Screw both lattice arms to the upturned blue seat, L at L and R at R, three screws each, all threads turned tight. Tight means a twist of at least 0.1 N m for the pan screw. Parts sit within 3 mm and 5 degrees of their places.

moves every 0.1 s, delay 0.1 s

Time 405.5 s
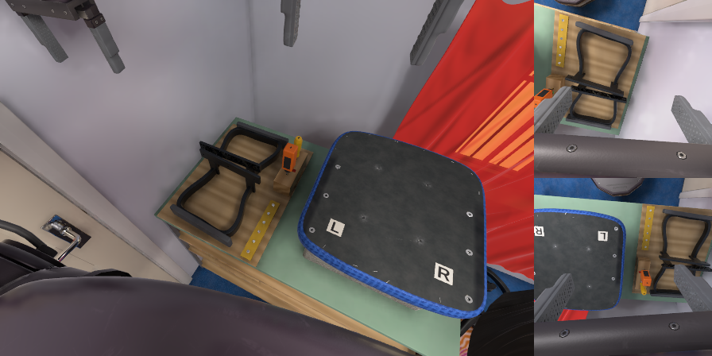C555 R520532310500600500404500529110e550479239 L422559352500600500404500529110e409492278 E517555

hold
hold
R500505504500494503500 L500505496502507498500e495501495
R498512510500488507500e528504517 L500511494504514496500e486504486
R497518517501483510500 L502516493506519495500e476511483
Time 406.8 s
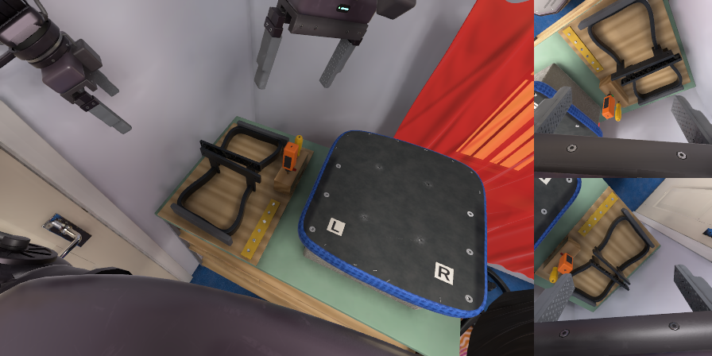C555 R510557333471596500413474459110e573493264 L427580346524595517452496588110e385511261 E517555

R484530518507476508500 L512528489510525498500
R483530517508476508500 L513530490510525497500
R481530517508477508500 L514531491510525497500
R480529517507477507500 L514532492510525497500
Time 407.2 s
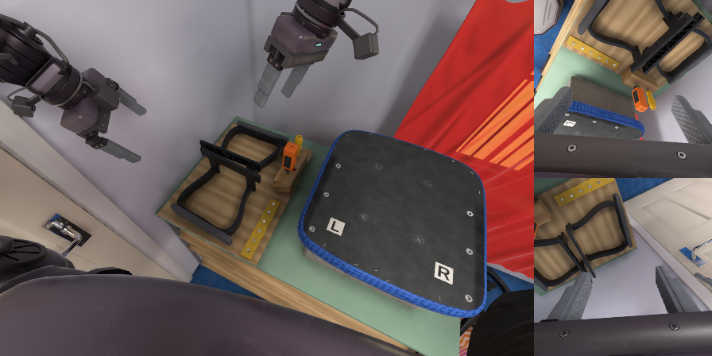C555 R501572343459591496441470424070e572502274 L433595342537591520493482598110e380518257 E517555

R480528516507478505500 L514534493511525497500
R483523513506482503500 L514535493511525497500
R487516508504487501500 L515536493512524497500
R494508503503494500500 L516536494512524497500
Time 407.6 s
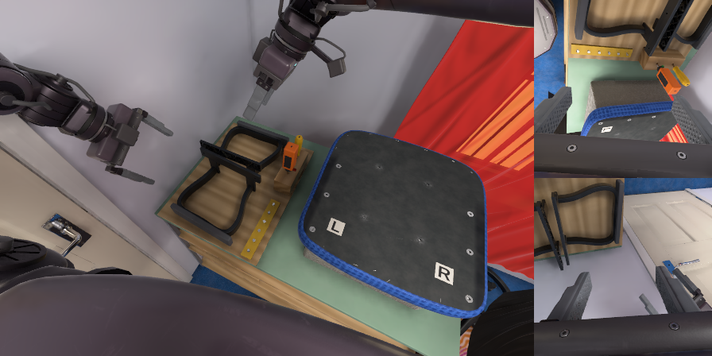C555 R494583350455589491467474409070e564510282 L439609339547586518524468591110e379522259 E517555

L517536494512525498500
L518537495513525499500
L518539497512524499460
L516542501511525500500
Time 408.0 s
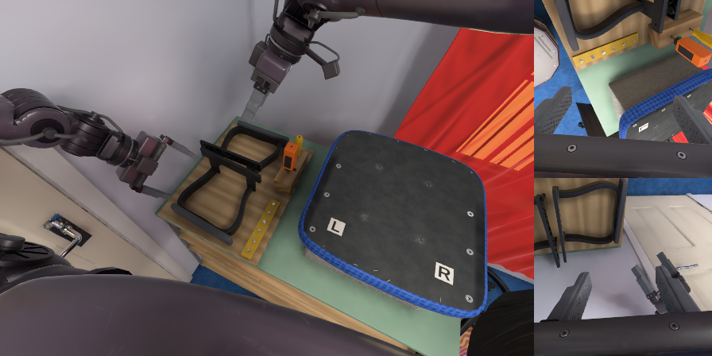C555 R492585351456589491472476407070e562512283 L447628338557581513557449565110e377530268 E517555

L515544504510526501500
L516544504508526501500
L518542503506526500500
L518537500506526501500
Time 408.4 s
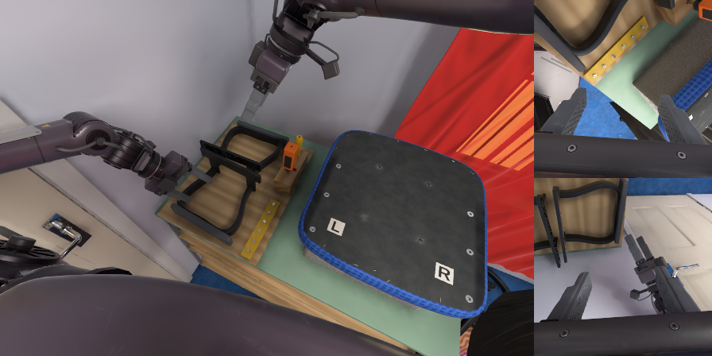C555 R492585351456589491472476407070e562512283 L454648340560580500576443531072e378554279 E517555

L517532499507527502500
L511529499509527503500
L505526500510526504500
L500523501511525505500
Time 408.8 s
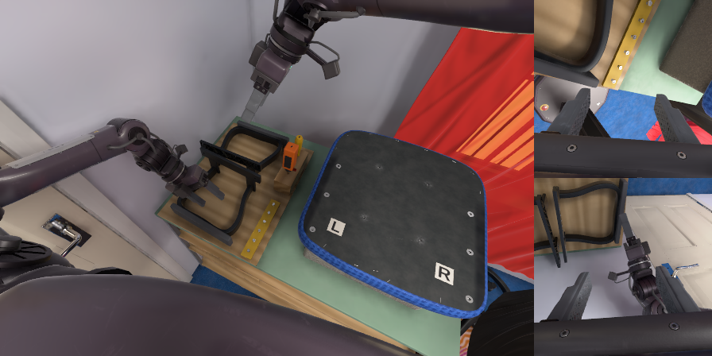C555 R492585351456589491472476407070e561511283 L459662340555583485583444492070e387577288 E517555

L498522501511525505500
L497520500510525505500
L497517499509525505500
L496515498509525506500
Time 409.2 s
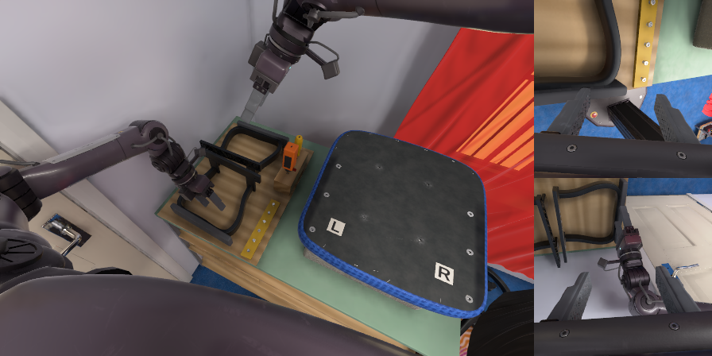C555 R492585351456589491472476407070e561511283 L458671341543588481577453458070e394582295 E517555

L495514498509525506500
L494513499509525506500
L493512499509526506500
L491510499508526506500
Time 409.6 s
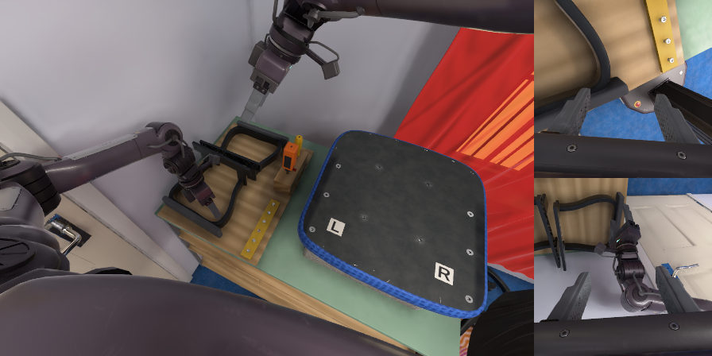C555 R492585351456589491472476407070e561511283 L456679341525594479554468422070e399584299 E517555

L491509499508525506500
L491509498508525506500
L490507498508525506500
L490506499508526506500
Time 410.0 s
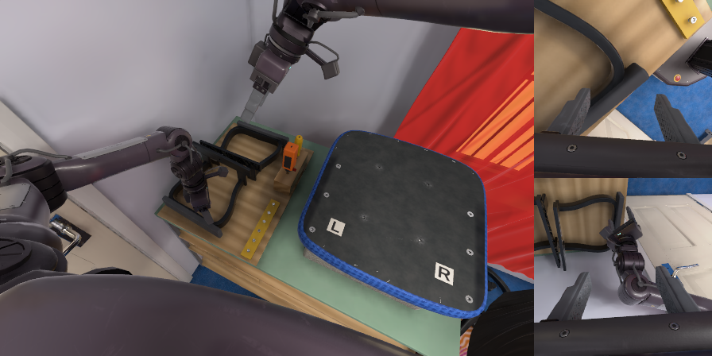C555 R492585351456589491472476407070e561511282 L451683341509598484521482404070e401583301 E517555

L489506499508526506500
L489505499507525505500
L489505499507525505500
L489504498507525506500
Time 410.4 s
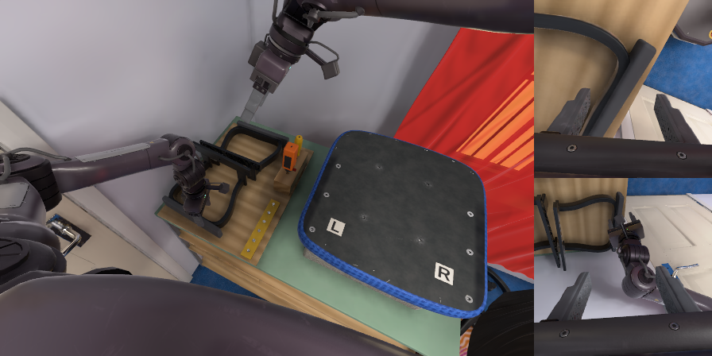C555 R492585351456589491472476407070e561511283 L446686341497600494483494402070e400582301 E517555

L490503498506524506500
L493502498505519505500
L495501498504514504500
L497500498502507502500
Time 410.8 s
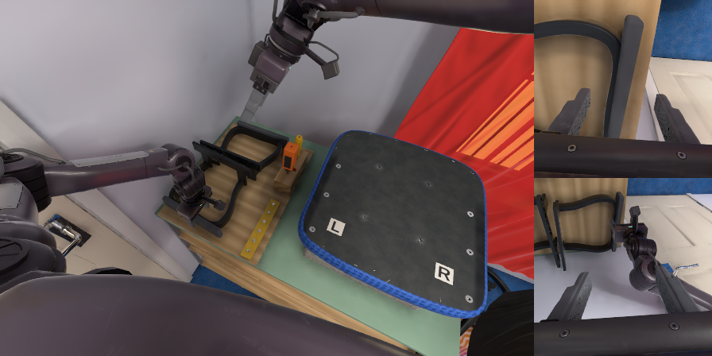C555 R492585351456589491472476407070e561511283 L442688341489599505453499412070e398581300 E517555

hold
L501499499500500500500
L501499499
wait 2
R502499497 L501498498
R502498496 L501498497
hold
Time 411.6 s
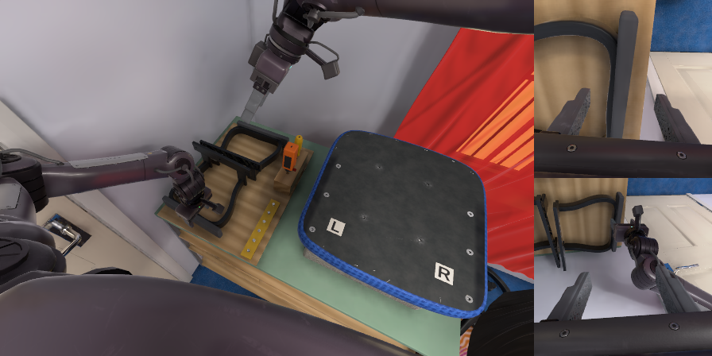C555 R492585351456589491472476407070e561511283 L442688341488599507449500414070e397580300 E517555

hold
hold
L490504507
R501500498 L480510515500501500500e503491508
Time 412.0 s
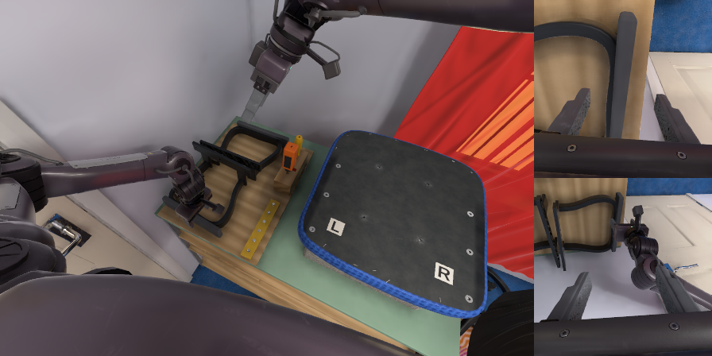C555 R492584350456589491472476407070e562511282 L442688341488599507449500414070e397580300 E517555

L477516517e509483518
L478520517e514486520
L484524511501500500500e517497517
L492526505e518506512
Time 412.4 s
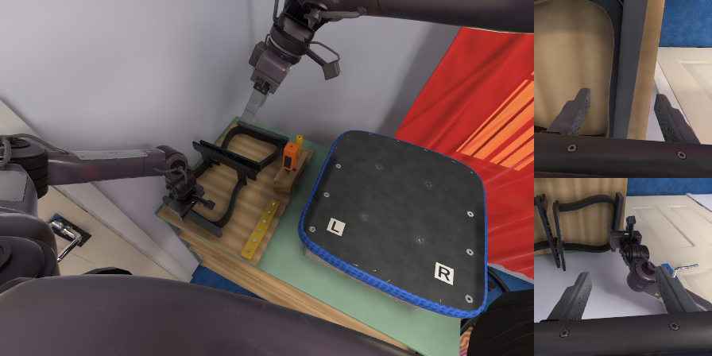C555 R492585350456589491472476407070e562511282 L432695348488599507449500414070e400575305 E517555

L497525501e518512508
L498522499e516512506
L498513499
hold
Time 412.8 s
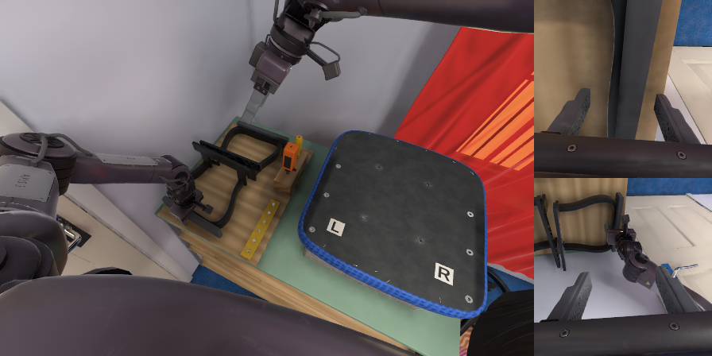C555 R492585350456589491472476407070e562511282 L430707350488599507449500414070e407579309 E517555

L501499499
hold
L501498498500500500460
L501498499500500500460
L501499499500500500460
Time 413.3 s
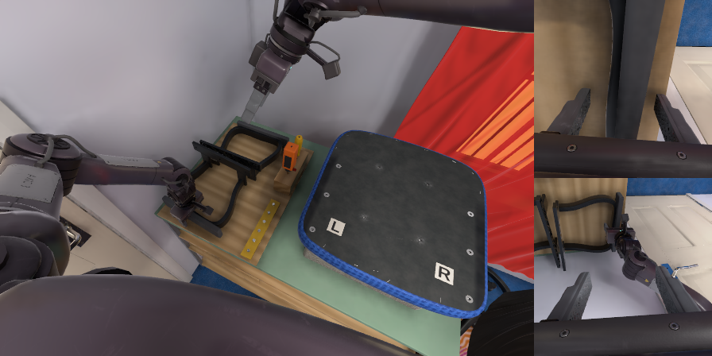C555 R492585350456589491472476407070e562511282 L430707350488599507449500414070e408579309 E517555

hold
L500499499500500500460
L500498499500500500460
hold
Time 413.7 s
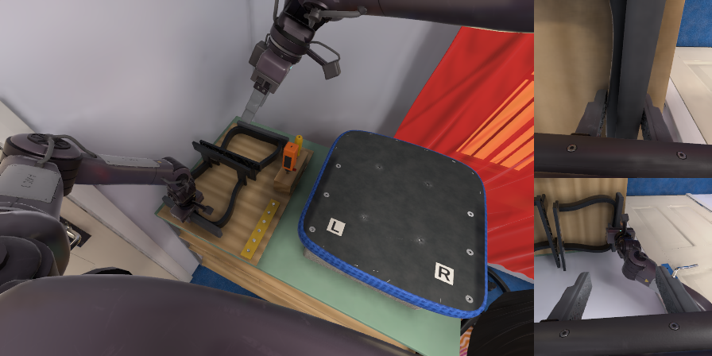C555 R492585350456589491472476407070e562511282 L430708350488599507449500414034e408579309 E517555

hold
hold
hold
R502499498499500501500 L500497498
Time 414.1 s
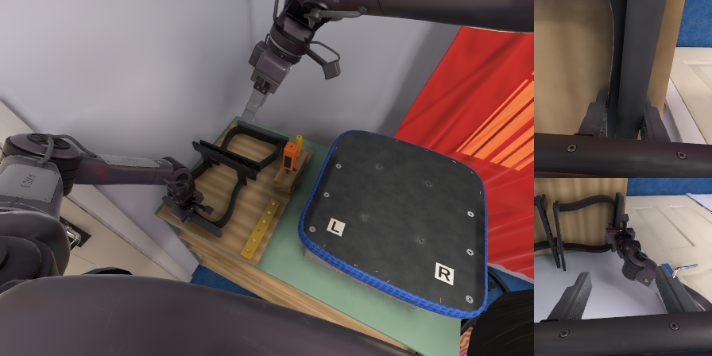C555 R492585350456589491472476407070e562511282 L430708350488599507449500414031e408579309 E517555

R508497501495500503500 L498487493e495489501
R516494504491500506500 L497475488e487480499
R523491506486500509500 L502469486503497502500e484481496
R527490508483501511500 L509468482505494504500e486485495
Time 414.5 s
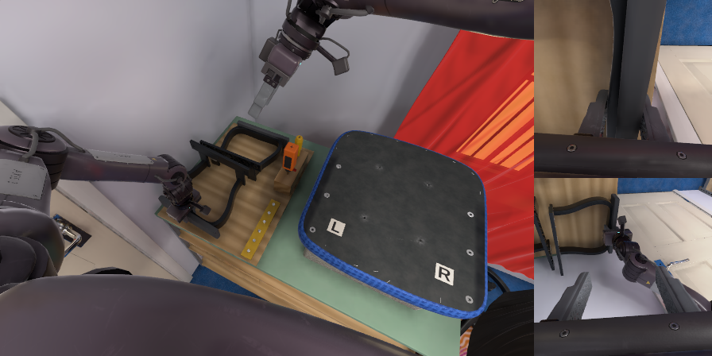C555 R495584352452586484473468409070e563514284 L429703347488599506448499414031e405575309 E517555

R527490509483501511500 L523466481508494505500
R526490508484501510500 L534465482512495506500
R521491505486501508500 L540465485515498505500
R515493502490500506500e489533511 L541464488517501504500
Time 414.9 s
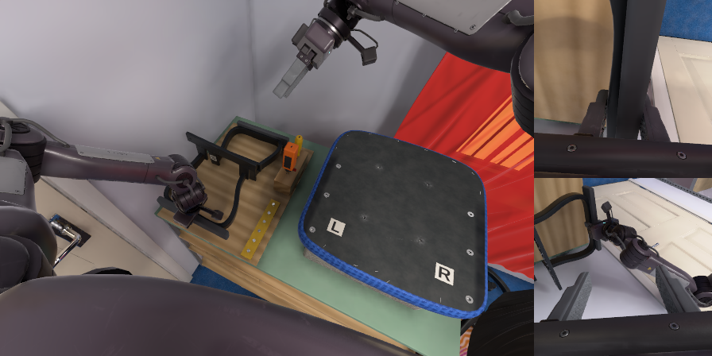C555 R507579357438569463480440423070e562526289 L439687339478595519457508410031e401569307 E517555

R508496499 L542462491519503502500
R503499496499500501500 L541462492521504499500
L540461494524506496500
L537462496525508493500
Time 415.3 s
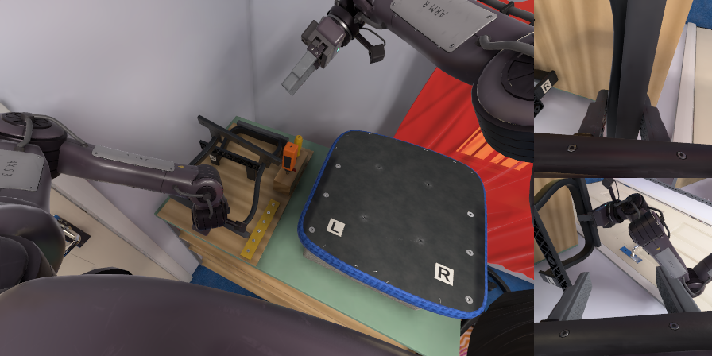C555 R510578358435564458483434427070e560533291 L457671335479585548453534419031e406571311 E517555

L536461498524510491500
L533461499521510490500
L525465498515509491500
L517472498509507493500
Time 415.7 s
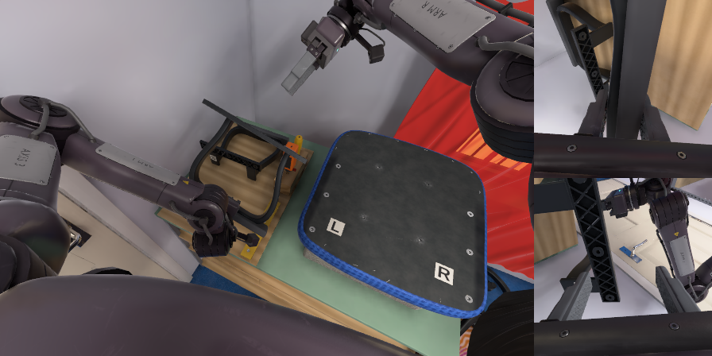C555 R510578358435564458483434427070e560533292 L472655335499566575450565443031e412567316 E517555

L510484498505504496500
hold
L500498498
hold
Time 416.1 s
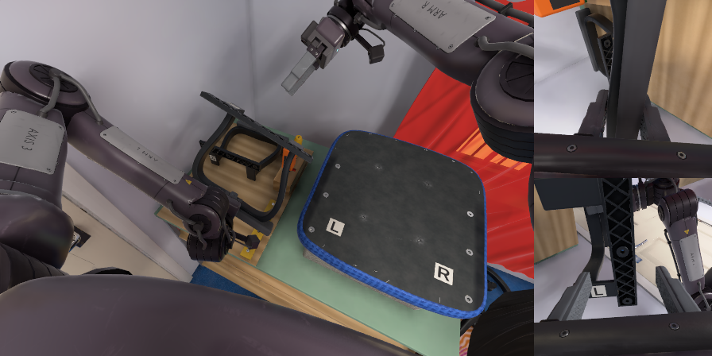C555 R510578358435563458483434427070e559533292 L474649335506561579450570449031e418557321 E517555

hold
hold
R503499495 L503497498
L503497498
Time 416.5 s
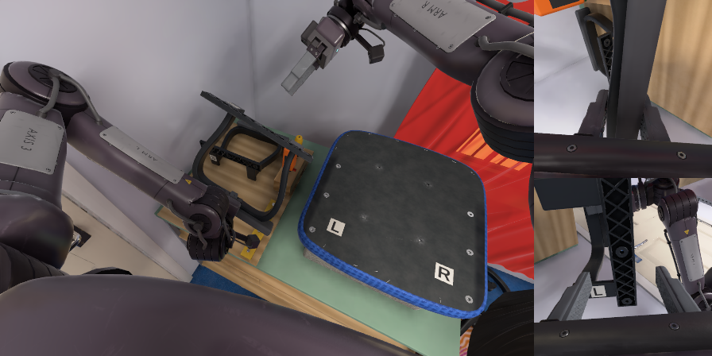C555 R510578358435564458483434427070e560533292 L474649335505561579450570449031e418557321 E517555

R501499495
hold
hold
R501499496
R499502494
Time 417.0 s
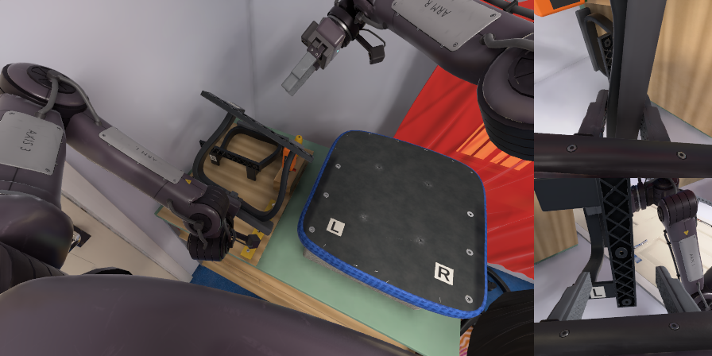C555 R510578358435564458483434427070e560533291 L474649335505561579450570449031e418558321 E517555

R492509490
R485515487
R480520484
R478522484
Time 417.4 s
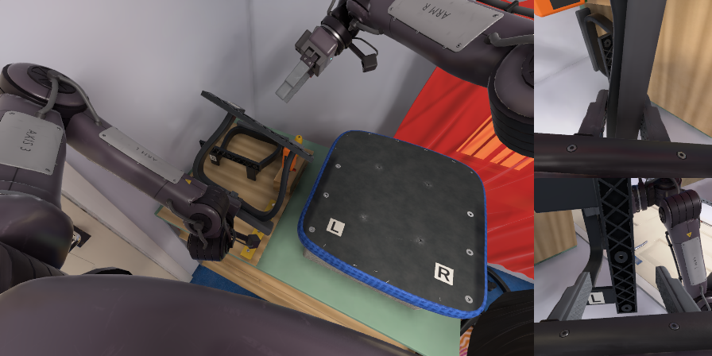C555 R507581356435564458483434427070e562531291 L474649335505561579450570449031e418558321 E517555

R480520485
R484516487
R488513489
R492509491
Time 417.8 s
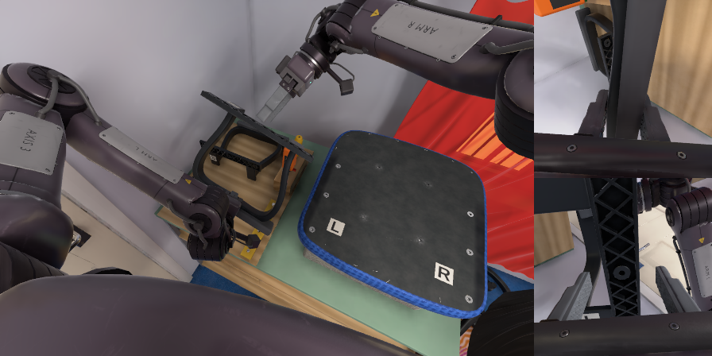C555 R498590350435564458483434427070e563532291 L475649335505561579450570449031e418558321 E517555

R497504494
hold
R501499497
R501499497500500500460
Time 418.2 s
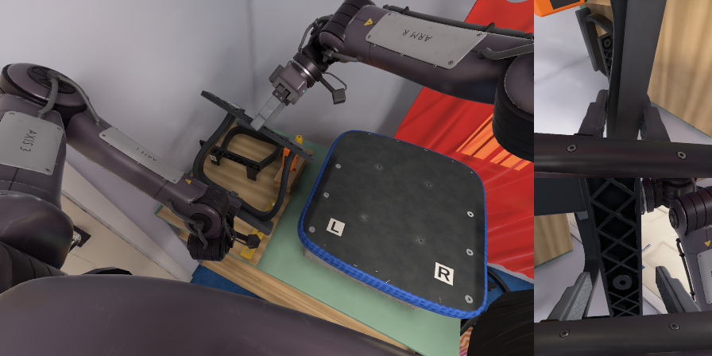C555 R495593348435564458483434427070e564533291 L475649335505561579450570449031e418558321 E517555

R501499498500500500460
R501499498500500500460
hold
R501499497500500500460
R501499497500500500460
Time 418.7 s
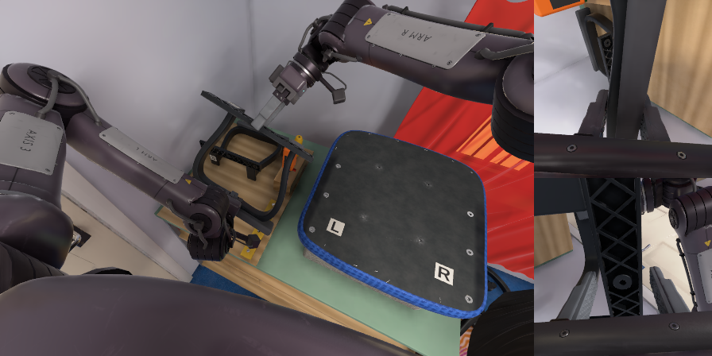C555 R495593348435564458483434427057e563533291 L475649335505561579450570449031e418558321 E517555

R501498497500500500490
R501498497500500500490
R501499497500500501490
hold
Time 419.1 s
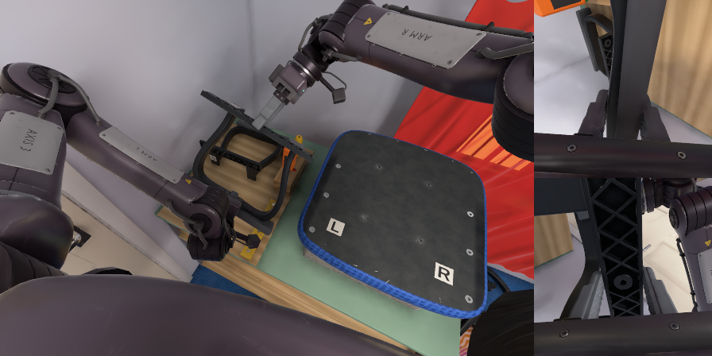C555 R495593348435564458482434427041e563533291 L475649335506561579450570449031e418558321 E517555

hold
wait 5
R500498498
hold
hold
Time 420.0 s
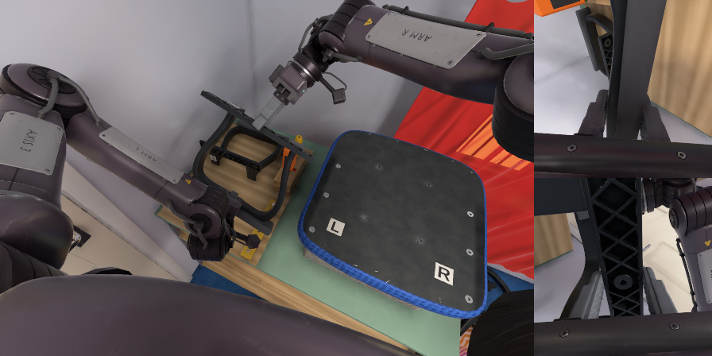C555 R495593348435564458483434427041e563533291 L475649335505561579450570449031e418558321 E517555

hold
L502499498500501500539
hold
hold
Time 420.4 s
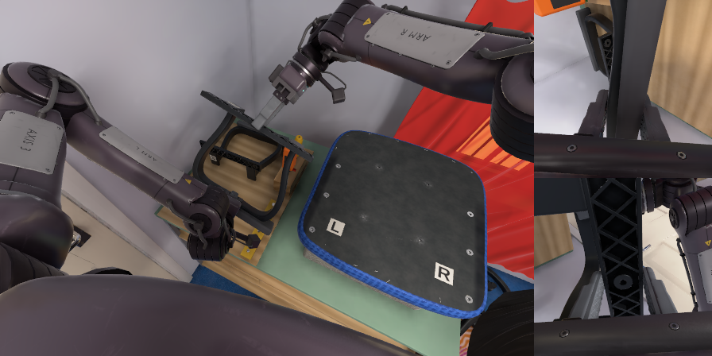C555 R494593348435564458482434427041e563533291 L475649335506561579450570449031e419557321 E517555

hold
R500498498500500501500
hold
hold
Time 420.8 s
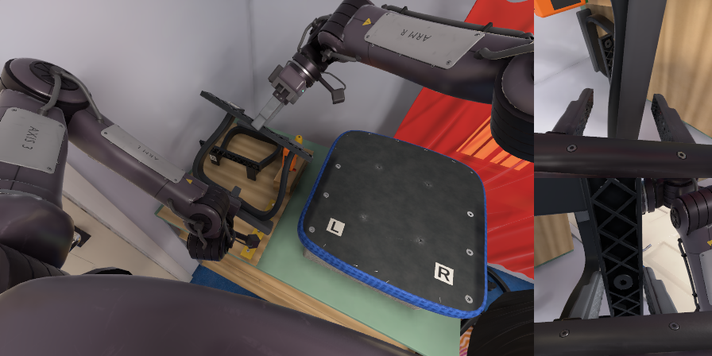C555 R494594349435564459482435426041e563533291 L475649335506561579450570449064e419556321 E517555

hold
L501495493
L501488483
L499482475
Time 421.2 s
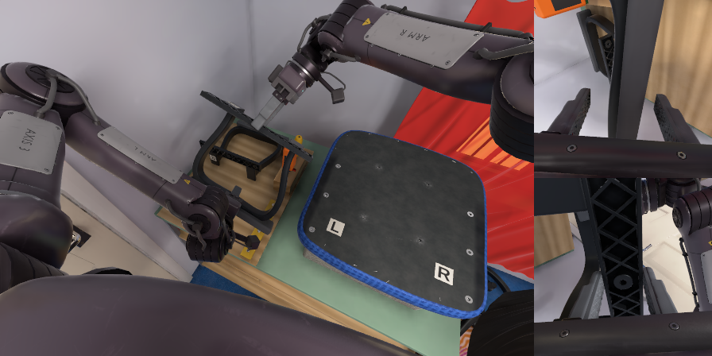C555 R494594349435564459482435426041e563533291 L475648333506561579450570449070e417557320 E517555

R500497496 L497479471501499499500
L496483476501496494500
L493493488500491487500
R503501498502498501500 L491501498500486481500e508491508
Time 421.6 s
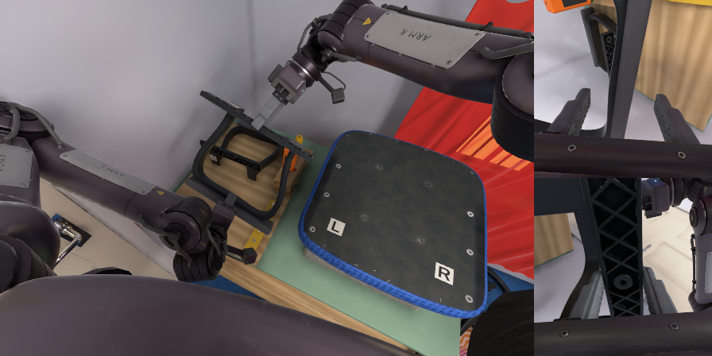C555 R494593349435564459482435426041e564533292 L473641324506561579457573447070e404566312 E517555

R502508497508495500500 L490506501500484479500e510499507
R501513495512491499500 L488507501500483478500e508504504
R504514493514487498500 L487506501499482478500e506500504
R507513492514484498500 L486505501499482479500
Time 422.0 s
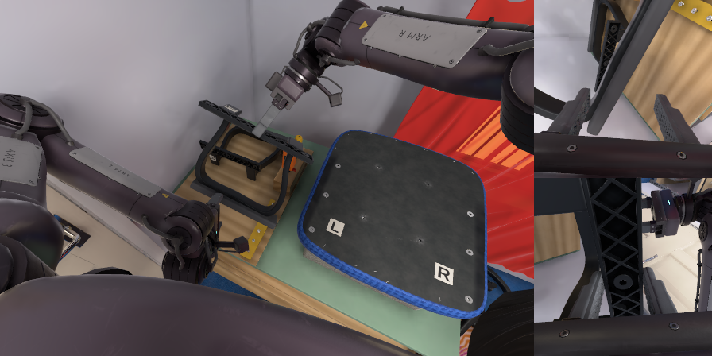C555 R494598348441571462489446416041e563531290 L467643324507559580496581441070e407564314 E517555

R512512493514483498500 L487505502499481480500
R517512495513483497500 L489505503499480480500e500499501
R520511497512482496500 L489506504499480480500
R522510497511481496500 L489506504499480481500
